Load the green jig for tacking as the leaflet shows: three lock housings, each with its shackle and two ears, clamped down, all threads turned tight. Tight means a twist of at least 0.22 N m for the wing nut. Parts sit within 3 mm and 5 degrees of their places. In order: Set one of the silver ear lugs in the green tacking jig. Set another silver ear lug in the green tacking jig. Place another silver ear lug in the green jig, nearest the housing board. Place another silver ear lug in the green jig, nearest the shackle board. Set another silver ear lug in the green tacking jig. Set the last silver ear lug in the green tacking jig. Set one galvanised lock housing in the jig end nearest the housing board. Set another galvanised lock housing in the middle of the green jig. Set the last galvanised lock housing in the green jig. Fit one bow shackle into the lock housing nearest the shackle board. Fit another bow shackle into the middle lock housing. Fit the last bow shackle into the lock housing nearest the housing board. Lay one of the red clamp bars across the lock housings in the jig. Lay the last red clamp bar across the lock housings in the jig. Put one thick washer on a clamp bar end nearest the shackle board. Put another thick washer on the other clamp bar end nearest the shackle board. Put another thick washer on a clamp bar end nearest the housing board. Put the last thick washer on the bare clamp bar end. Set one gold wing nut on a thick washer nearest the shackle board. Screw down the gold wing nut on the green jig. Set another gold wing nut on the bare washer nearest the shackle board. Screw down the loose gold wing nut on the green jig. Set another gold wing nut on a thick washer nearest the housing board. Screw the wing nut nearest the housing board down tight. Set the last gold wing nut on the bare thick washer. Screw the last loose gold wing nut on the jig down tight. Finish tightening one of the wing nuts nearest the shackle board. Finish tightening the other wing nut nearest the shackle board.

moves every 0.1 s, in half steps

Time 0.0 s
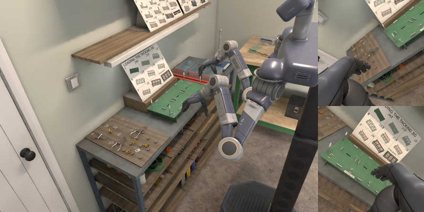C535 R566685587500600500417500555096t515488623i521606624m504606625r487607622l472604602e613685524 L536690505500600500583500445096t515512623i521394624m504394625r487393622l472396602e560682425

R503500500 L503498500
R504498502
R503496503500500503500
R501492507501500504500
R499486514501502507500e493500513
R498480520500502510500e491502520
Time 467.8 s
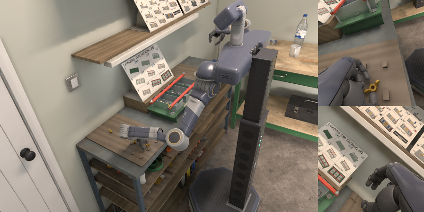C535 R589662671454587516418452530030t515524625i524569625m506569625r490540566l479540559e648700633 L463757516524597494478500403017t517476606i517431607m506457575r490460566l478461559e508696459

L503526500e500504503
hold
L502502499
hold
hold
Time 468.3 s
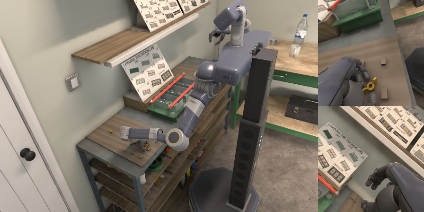C535 R589661671454587517418452530030t515524625i524569625m506569625r490540566l479540559e648700633 L463760516524597494477500403017t517476606i517431607m506457575r490460566l478461559e508697460

hold
Lt501495500i501505500
hold
Li501505500
Li500505500
Lt500499500i500505500
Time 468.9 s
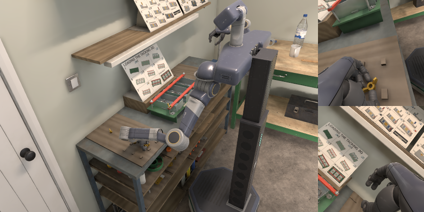C535 R589662671454587516418452530030t515524625i524569625m506569625r490540566l479540559e648700633 L463760516524597494477500403009t517470606i518437608m506457575r490460566l478461559e508697460

Lt500498500i500505500
Lt500497500i501505500
Lt500496500i500505500
Lt500499499i500502499
Lt501495497i501505496m500500497r500500498l501500498
Lt501490495i502509494r500500497
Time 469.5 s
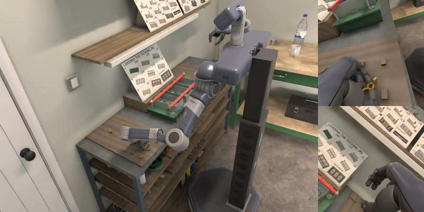C535 R589662671454587516418452530030t515524625i524569625m506569625r490540566l479540559e648700633 L463760516524597494477500403005t518468606i518441608m506457574r490460566l478461559e508697460

Lt501490495i502510494m500500497l501499497
L502494499t500489495i502512494m500500497r500500497
L502486499m500500497r500500497l501500498
L502478499m500500497l500500498
L502472499m500500497r500500497l500500498
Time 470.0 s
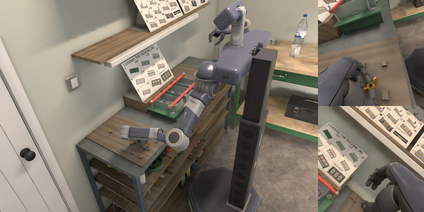C535 R589662671454587516418452530030t515524625i524569625m506569625r490540566l479540559e648700633 L463758516524597494477500403004t518467606i518441608m506456569r491460562l479460555e508696459

L500460500502498499500
L502442503t501489494m500500497r499500497l500499498
L504424512500494500500e497476482
L504410527500488500500i503513492m500500497r500499498l500499498e495472482
L507408541500482500500e492478489
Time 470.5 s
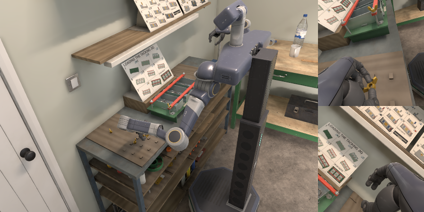C535 R589661671454587516418452530030t515524625i524569625m506569625r490540566l479540559e648700633 L464740520524597496482500402004t518467606i519441609m507456565r490460558l478459552e507692455

L509414557500478500500e489484498
L511426571500476500500m500499499r499499499l500499499e483486504
L512436580500474500500e478488511
L512446587502472499500e474492518
L513454591502472499500r500498499e470490523
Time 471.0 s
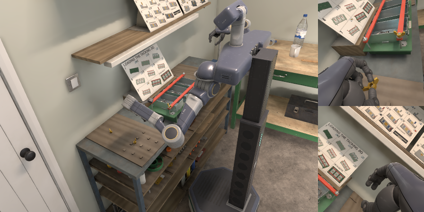C535 R589662671454587516418452530030t515524625i524569625m506569625r490540566l479540559e648700633 L466721540524597501505500400004t518467606i522441609m507455563r490458556l478458551e502688457

L513464596500470500500e465490530
L515472597500470500500e462490536
L514478600502472499500e458490544
L515486602503474500500e456488553
L515494602501476502500
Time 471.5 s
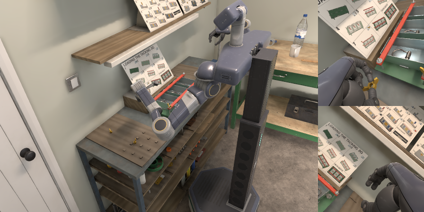C535 R589662671455588517418452530030t515524625i524569625m506569625r490540566l479540559e648700633 L469714567523597507531500405004t518467606i522441609m507455563r490457556l478458551e491684468

L514500600500480500500
L513508591500484500500t502489495
L512518577501488502500
L508526553e488504542
L506530525
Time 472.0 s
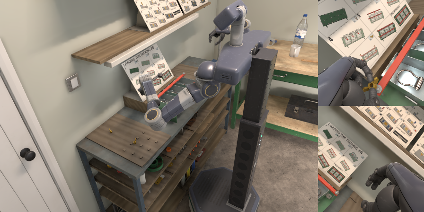C535 R589662671454588516418452530030t515524625i524569625m506569625r490540566l479540559e648700633 L472717589522597510542500409004t519467607i522442609m507455563r490457556l478458551e483684485

L502524506
L502512499
hold
hold
L500498497
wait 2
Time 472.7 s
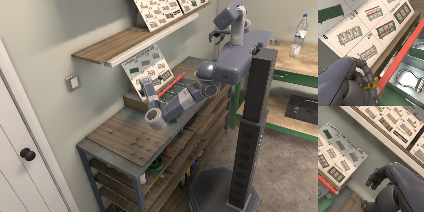C535 R589662671454587516418452530030t515524625i524569625m506569625r490540566l479540559e648700633 L472721591522597510543500409004t519467607i522442609m507455563r490457556l478458551e484685486

L501498494
hold
hold
hold
L499512498t502489494
L496522498
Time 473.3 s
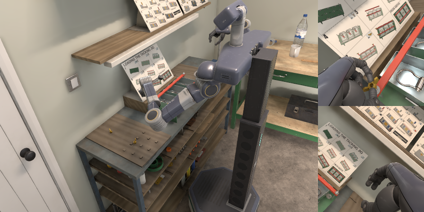C535 R589662671454587516418452530030t515524625i524569625m506569625r490540566l479540559e648700633 L472722591522597510542500409004t519467607i522442609m507455563r490457556l478458551e484686485

L498516497
hold
L502500499
hold
hold
hold
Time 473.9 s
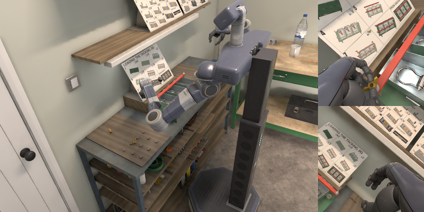C535 R589662671454587516418452530030t515524625i524569625m506569625r490540566l479540559e648700633 L472724591522597510543500409004t520467607i522442609m507455563r490457556l478458551e485687485

L500498497
hold
L499502498
L497508500
L499512498
L500510497
L500508497t503489495
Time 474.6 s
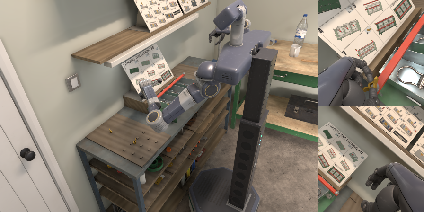C535 R589662671454587516418452530030t515524625i524569625m506569625r490540566l479540559e648700633 L471726591522597510542500409004t520467607i522442609m507455563r490457556l478458551e485688486

L500506497
L503504498
hold
hold
Lt501494497i498508495
Lt500501500i500501500
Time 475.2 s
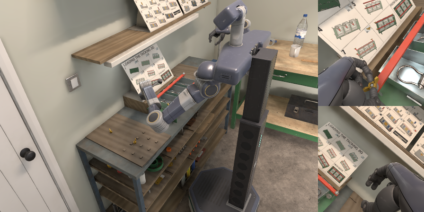C535 R589662671454587516418452530030t515524625i524569625m506569625r490540566l479540559e648700633 L471727591522597510543500410004t521467607i522441608m507455563r490457556l478458551e486689486

L500498497t500502500i501499500
Lt500503501i501497500
Lt500504501i501496499
Lt499507500i500491500m500501503r500501502l500501501
Lt497513500i497484500m500500506r500504504l501503503
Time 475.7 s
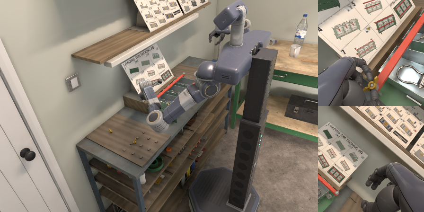C535 R589662671454587516418452530030t515524625i524569625m506569625r490540566l479540559e648700633 L471727591522597510542500409012t521473608i523436608m507456564r490457556l478458551e486689486

Lt495515507i496479509m500500506r500501505l500501504
Lt497517515i496481517m500500506r500501503l500501503
Lt498515515i496489514m500501505r500499504l501501505
Lt499511509m500501504r500500504
Lt500505503i498497501l501500504
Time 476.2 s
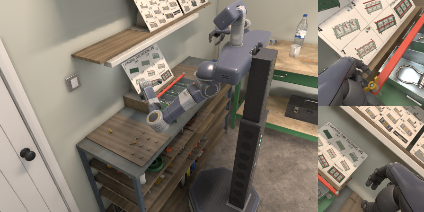C535 R589662671454587516418452530030t515524625i524569625m506569625r490540566l479540559e648700633 L471727591522597510543500409046t516495623i517411625m507457572r490459562l479461557e486689486

Lt500502501r500500502l500500502
Li499497500
Lt499500500r500501501
Lt499500500r500501501
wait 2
L502494496
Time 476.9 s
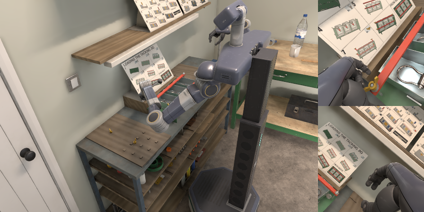C535 R589662671454587516418452530030t515524625i524569625m506569625r490540566l479540559e648700633 L471727591522597510543500409051t515498625i515408625m507457574r490460566l479461560e486689486

L502488496
L502482499
L502476499e491484501
L502470496498500501500e489480498
L506468491496500505500e490480497
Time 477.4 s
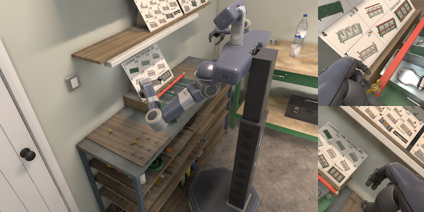C535 R589662671454587516418452530030t515524625i524569625m506569625r490540566l479540559e648700633 L471722591521597510543500410051t515498625i515408625m507457574r490460566l479461560e484686485

L511470485495500511500e493480493
L516476477494498516500e495480489
L519482475491498519500e494480487
L519484472491500519500
L519486472492500516500
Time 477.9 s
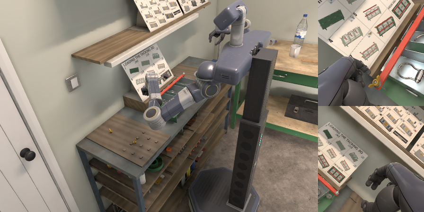C535 R589662671454587516418452530030t515524625i524569625m506569625r490540566l479540559e648700633 L474717586509600504543500410051t515498625i515408625m507457574r490460566l479461560e483680482

L518490473492500513500
L512494479496500508500
L506496488498500504500
hold
hold
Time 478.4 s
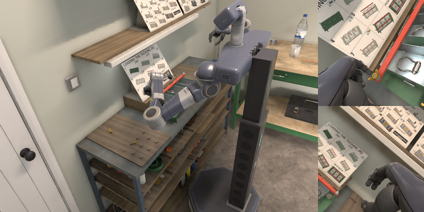C535 R589662671454587516418452530030t515524625i524569625m506569625r490540566l479540559e648700633 L477715581500600500544500410051t515498625i515408625m507457574r490460566l479461560e483679480

L500500500
L503502493
L507504483
L508510477
L508516480
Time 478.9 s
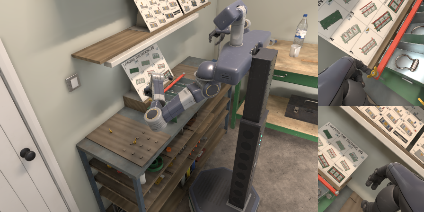C535 R589662671454587516418452530030t515524625i524569625m506569625r490540566l479540559e648700633 L478716579500600500544500410051t515498625i515408625m507457574r490460566l479461560e484680478

L505522487
L503526493
L499520498e503504498
L492508499
L484500499
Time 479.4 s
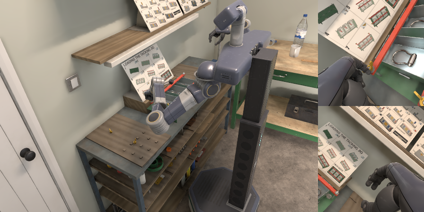C535 R589662671454587516418452530030t515524625i524569625m506569625r490540566l479540559e648700633 L478721577500600500543499410051t515498625i515408625m507457574r490460566l479461560e486682476

L480498502
L480500509
L478500518
L483500524
L490500527i498494500
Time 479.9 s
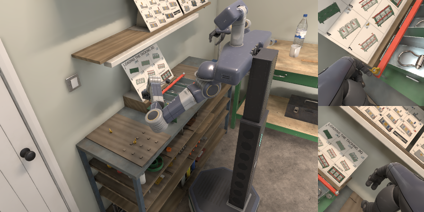C535 R589661671454587517418451530030t515524625i524569625m506569625r490540566l479540559e648700633 L473721581500600500543499410048t515498625i516414626m507457574r490460566l479461560e484681479

L502500528i498492499
L517500525i499493499
L526498516i500495499
L533498506e497500510
L535500495i502499500
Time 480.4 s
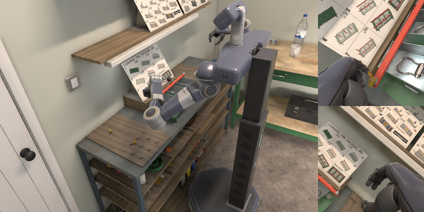C535 R589662671454587516418452530030t515524625i524569625m506569625r490540566l479540559e648700633 L476721586500600500544500410053t515498625i513404625m507457574r490460566l479461560e482682485

L532500487i502502501
L527498479i503503501
L519498472i502505501
L508500470i502506501
L495500469i501507501
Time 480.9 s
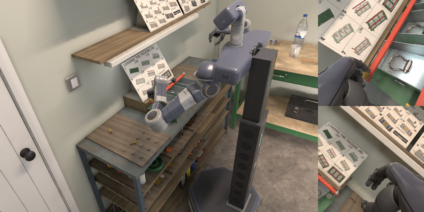C535 R589662671454587516418452530030t515524625i524569625m506569625r490540566l479540559e648700633 L482721581500600500544500410053t515498625i516403625m507457574r490460566l479461560e485683480

L486500473i500507501e508492473
L476500480i500508501
L469500487i499507500
L466500497
L466500507
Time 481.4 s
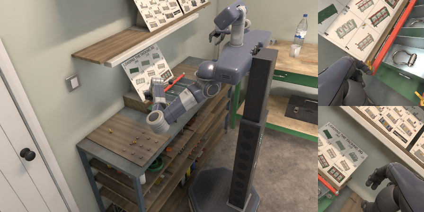C535 R589662671454587516418451530030t515524625i524569625m506569625r490540566l479540559e648700632 L478721578501600500543500410049t515498625i518411626m507457574r490460566l479461560e486682476

L468500517i497499500
L477500523i497497500
L487500526i497494500
L501498529i497492499
L514498527i499491499
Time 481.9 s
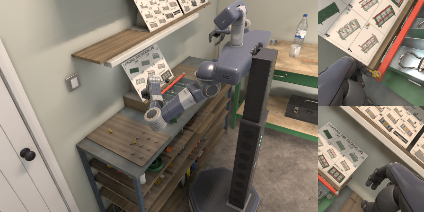C535 R589662671454588516418452530030t515524625i524569625m506569625r490540566l479540559e648700633 L473722583501600500543499410048t515498625i514413626m507457574r490460566l479461560e483681482

L525498519i500492499
L533498509e496500508
L535498497i502496500
L532498487
L527498479i503501501
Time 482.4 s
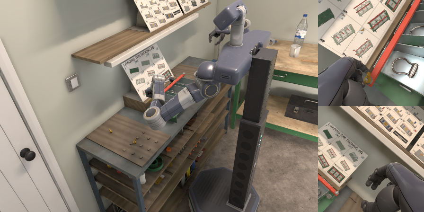C535 R589662671454587516418452530030t515524625i524569625m506569625r490540566l479540559e648700633 L480722585500600500544500410053t515498625i513403625m507457574r490460566l479461560e483682484

L518500473
L507500468i502505501
L497500468i502507501
L486500473i501508501
L476500480i500508501e503490480
